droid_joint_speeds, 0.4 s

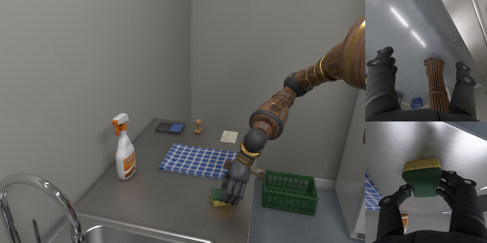R joints -35 55 120 -155 61 147, 361 -449 30, 35 -15 -93, 41 91 0, 46, tips 0 -33 145, 23 31 147, 0 30 147, -23 30 146. L joints 54 0 62 0 -115 90, 699 237 240, 0 0 -100, 0 -100 0, 126, tips 0 76 145, 23 -74 147, 0 -74 147, -23 -74 147. Torso joints 942. Camera 895 215 702, -43 -80 -41, -88 48 -1

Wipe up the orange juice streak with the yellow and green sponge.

[-0.21, 0.40, 0.08, 0.06, -0.14, 0.48, 0.76, 0.000, 0.000, 0.000, 0.000, 0.000, 0.000, 0.000, 0.000, 0.000, 0.000, 0.000, 0.000, 0.00, 0.00, -0.01, 0.00, 0.00, 0.00, 0.00, 0.000, 0.000, 0.000, 0.000, 0.000, 0.000, 0.000, 0.000, 0.000, 0.000, 0.000, 0.000, 0.000]
